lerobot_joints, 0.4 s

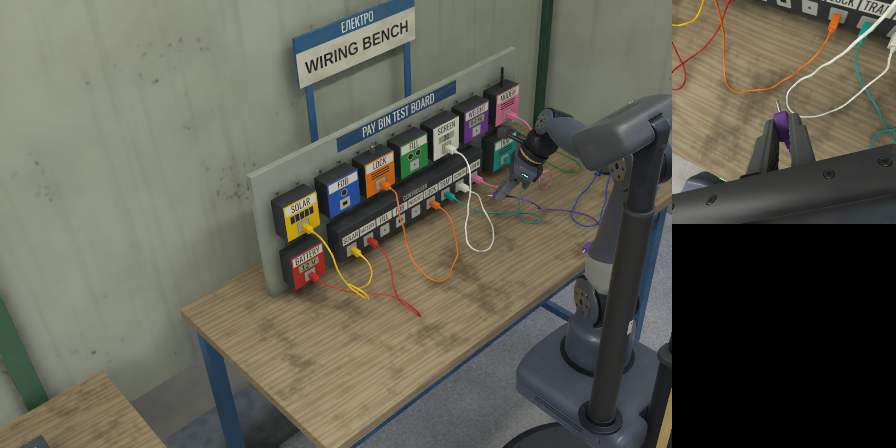R joints 25 -1 101 29 67 -73, 411 -51 190, 39 31 -86, 64 -77 1, 14. Torso joints 405. Base. Camera -602 1150 1242, 67 -46 -58, -62 -78 -8
{"j1.pos": 24.6, "j2.pos": -0.8, "j3.pos": 101.4, "j4.pos": 29.0, "j5.pos": 67.4, "j6.pos": -72.9, "grip.pos": 12, "t1.pos": 405.5, "forward.pos": 0.0, "left.pos": 0.0, "turn_left.pos": 0.0}

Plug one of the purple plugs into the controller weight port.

{"j1.pos": 11.8, "j2.pos": -0.7, "j3.pos": 101.6, "j4.pos": 19.5, "j5.pos": 54.6, "j6.pos": -41.7, "grip.pos": 0, "t1.pos": 405.5, "forward.pos": 0.1, "left.pos": 0.0, "turn_left.pos": 0.0}
